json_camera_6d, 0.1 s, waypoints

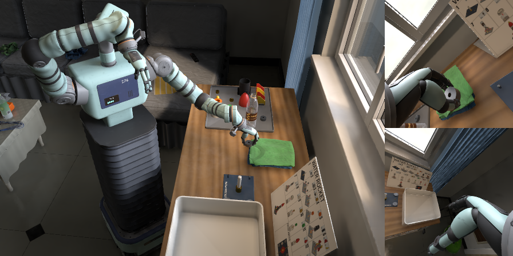R -172 -155 1137, 2 77 63, 54 53 -66, 81, tips 13 -10 103, 18 89 104, 3 90 105. L 273 74 1592, 2 76 65, -100 5 -3, 26, tips 13 -20 104, 18 -58 105, 3 -60 105. Base. Camera 1242, -2 -77 -63
{"right": {"position": [-0.172, -0.155, 1.137], "rotation": [0.840, -0.357, 0.409, 0.542, 0.525, -0.656], "gripper": 0.081, "thumb": [0.013, -0.010, 0.103], "index": [0.018, 0.089, 0.104], "middle": [0.003, 0.090, 0.105]}, "left": {"position": [0.273, 0.074, 1.592], "rotation": [0.060, 0.646, -0.761, -0.998, 0.053, -0.034], "gripper": 0.026, "thumb": [0.013, -0.020, 0.104], "index": [0.018, -0.058, 0.105], "middle": [0.003, -0.060, 0.105]}, "base": [0.000, 0.000, 0.000]}

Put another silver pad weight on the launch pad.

{"right": {"position": [-0.172, -0.155, 1.137], "rotation": [0.840, -0.358, 0.408, 0.543, 0.526, -0.655], "gripper": 0.081, "thumb": [0.013, -0.010, 0.103], "index": [0.018, 0.089, 0.104], "middle": [0.003, 0.090, 0.105]}, "left": {"position": [0.276, 0.156, 1.573], "rotation": [0.000, 0.634, -0.773, -1.000, 0.017, 0.013], "gripper": 0.012, "thumb": [0.014, -0.035, 0.100], "index": [0.017, -0.048, 0.102], "middle": [0.003, -0.053, 0.103]}, "base": [0.000, 0.000, 0.000]}
